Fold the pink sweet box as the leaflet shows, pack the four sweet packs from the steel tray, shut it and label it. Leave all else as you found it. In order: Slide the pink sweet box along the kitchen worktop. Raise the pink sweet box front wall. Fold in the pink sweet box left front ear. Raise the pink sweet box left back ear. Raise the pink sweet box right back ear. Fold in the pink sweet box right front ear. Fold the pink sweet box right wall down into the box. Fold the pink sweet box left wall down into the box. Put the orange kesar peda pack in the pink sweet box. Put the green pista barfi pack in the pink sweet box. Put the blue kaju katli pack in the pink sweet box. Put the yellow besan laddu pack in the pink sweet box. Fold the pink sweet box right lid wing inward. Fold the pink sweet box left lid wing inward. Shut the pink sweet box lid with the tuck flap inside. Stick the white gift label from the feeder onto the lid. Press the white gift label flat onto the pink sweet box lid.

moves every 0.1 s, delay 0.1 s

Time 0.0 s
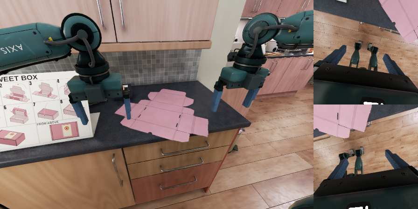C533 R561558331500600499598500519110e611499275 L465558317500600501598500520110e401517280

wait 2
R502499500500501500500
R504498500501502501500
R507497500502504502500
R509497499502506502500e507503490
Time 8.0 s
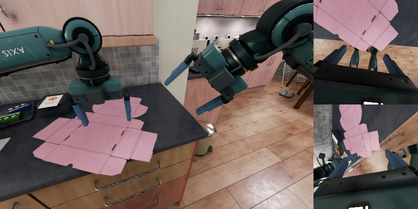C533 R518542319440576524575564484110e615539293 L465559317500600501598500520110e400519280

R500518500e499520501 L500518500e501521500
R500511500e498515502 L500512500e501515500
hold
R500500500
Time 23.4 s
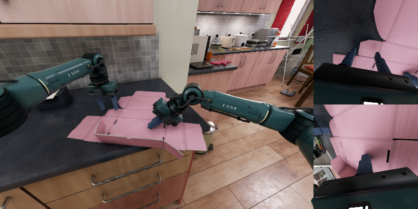C533 R493588339434575507575566505000e598556307 L444583366506600499599493490056e421535295

L501513503500502500500
L501512502
L500510502
L500508501
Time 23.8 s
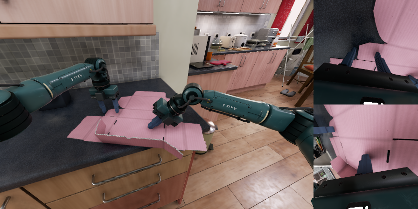C533 R493588340434575507575566505000e598556307 L444587367506600500599494488055e421537295

L499507501
hold
hold
L505504500
L510502500
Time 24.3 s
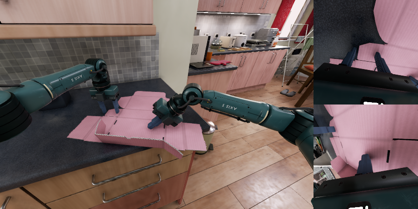C533 R493588340434575508575566505000e598556307 L444587367506600500599494489056e421537295

L511499500
L507495501
L505489501500500500500
L507485501
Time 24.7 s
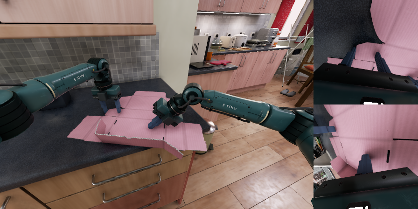C533 R493588339434575507575566505000e598556307 L447585367505600500599495489057e423536295

L511482501500501501500
L514481501500501501500
L518482501500501501500
L520486500499500501500
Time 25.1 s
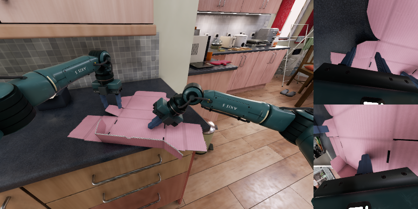C533 R493588340434575507575566505000e598556307 L450578367502600500599498488056e427531296

L516489502500500502500
L513494503500500502486
L511499502
R501513500 L509503501500500500475
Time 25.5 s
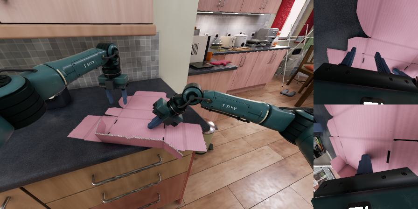C533 R493588340434575507575566505000e598556307 L457574367500600500599500488048e434530297

L505507502
L501510502500500500479
L497510502
L495509502
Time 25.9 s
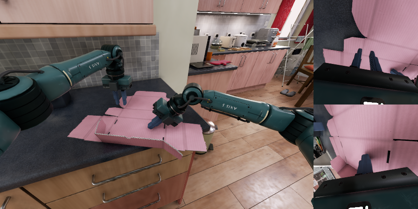C533 R493588339434575507575566505000e598556307 L459577367500600500599500488014e434531297

L494505502
L494502502
hold
hold
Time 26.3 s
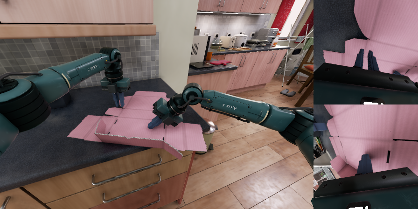C533 R493588340434575507575566505000e598556307 L456578368500600500599500488013e433532297

hold
L494502501499500499540
L488505501499500498540
L479508501500500497537
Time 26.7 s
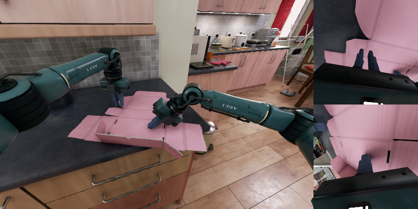C533 R493588340434575507575566505000e598556307 L454578367500600500599500488023e431532297

L474511501500501496500
L478513501499501496500
L487514501
L495513501
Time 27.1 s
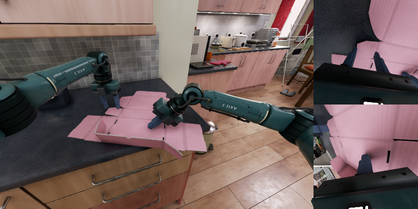C533 R493588339434575507575566505000e598556307 L445583367506600499599494487056e424535296

L499513500
L505509500
L508503500
L509495501
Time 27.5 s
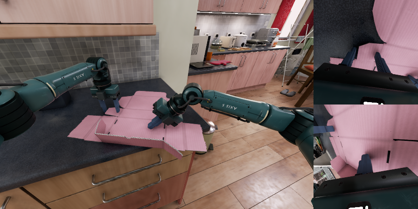C533 R493588339434575507575566505000e598556307 L447587367505600499599494487056e423537296

L507489501500500501500
L510484501500500501500
L514482501500500502500
L517482501500501502500
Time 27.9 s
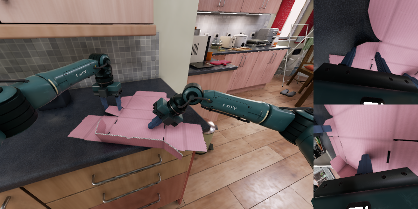C533 R493588340434575507575566505000e598556307 L449581367503600500599497488056e427533296

L519485501500501502500
L519489502
L516492502500500501486
L513497502
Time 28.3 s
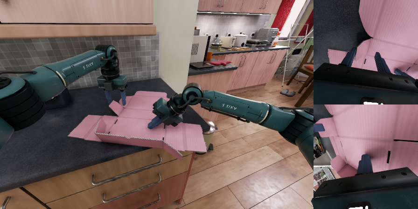C533 R493588340434575507575566505000e598556307 L457574367500600500599500487053e434530297

L509503502500500500474
L505507502
L501509501500500500478
L498510502
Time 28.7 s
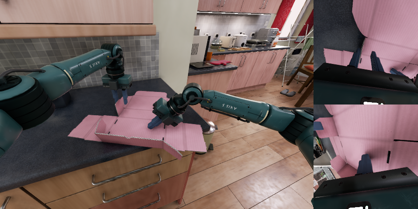C533 R493588340434575507575566505000e598556307 L459576367500600500599500487019e435531297

L495510502
L495506502
L494502502
L496500502
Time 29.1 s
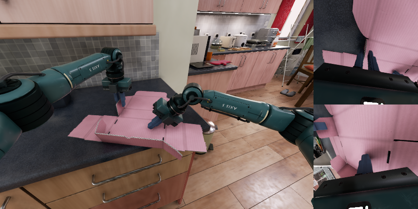C533 R493588340434575507575566505000e598556307 L457578368500600500599500487013e434532297

hold
hold
hold
L501501503500501500494
hold
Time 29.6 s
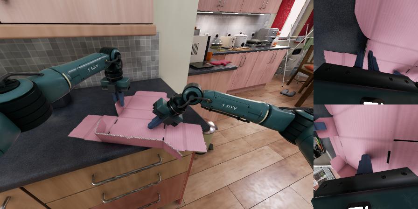C533 R493588340434575507575566505000e598556307 L457578368500600501599500487010e434532297

L501501503499501500496
R501512500499500498540 L500501502500500500497
R502507500499500498540 L500500501504500499500
R505500499499500497540 L499499499508500499500
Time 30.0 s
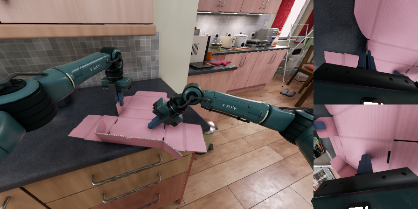C533 R492587339434574507575566505004e598556307 L457578368500600502599500486002e433532297

R511495500499501496540 L498498497512500499500
R518493500499502495540 L496497496515500499500e453493486
R529493502499505493540 L495497495518500498500e452492482
R538492504499508491540 L495497493519500498500e456495481
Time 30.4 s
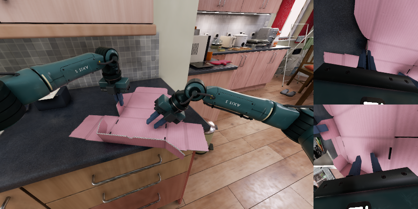C533 R499584339438578509579562501042e601553305 L457576366503597522599500487002e415529291

R544491505499509491540 L497497492520500498500
R543491506499509491540 L498498492520501498500
R535493511499507493539 L498499492520501498500
R525496518499505495500 L498500491519500497500
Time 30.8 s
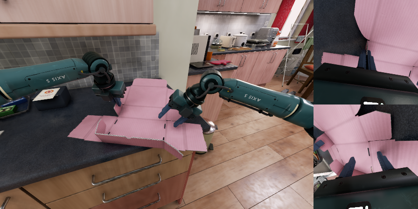C533 R516580343449585515585552490078e609548299 L456574363506587549599500486002e400529283

R515500528 L498501492518500497500
R509502534500501499500 L498502492516500498500
R505503529e490498509 L499503495509500499500
R503502520
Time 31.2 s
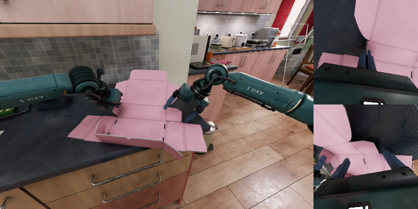C533 R521580353452586515586550488099e606548302 L456573360509575566599500487002e392531277

R501501511
hold
hold
hold
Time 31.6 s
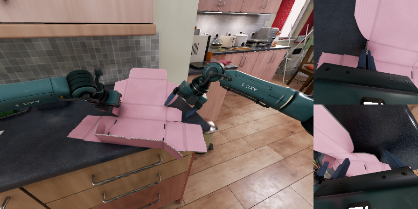C533 R521580357452586515586550488099e605548302 L456573359509574566599500487002e392531277

hold
R489501502
R479500503499499499487
R479495496496498494500 L500504500500501500500
R486489488493497488477
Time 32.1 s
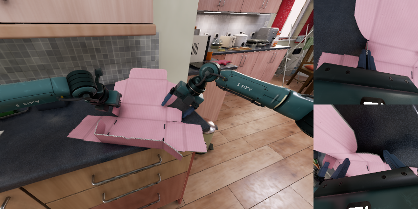C533 R516580358453587514587548488092e600547307 L455573359509574566599500487002e391531277

R484486483492497484500 L502504500500501500500
R481489484491497482479
R480494488491498483500
R482498492491499483480
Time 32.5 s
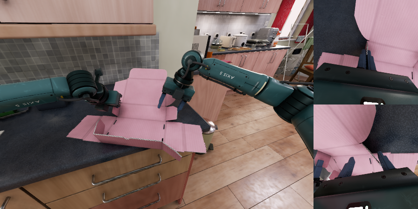C533 R509575351477597500597522487058e585539315 L456573359509574566599500486002e392531277

R488502495490499483500
R494503498491499484481
R501503499495500491500
R505501499498500497481
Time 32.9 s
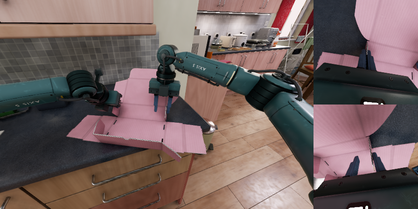C533 R505576350498599488599501487031e571536319 L456573359509574566599500486002e392531277

R509501499
R508500499500500500491
R507500499
R506500500
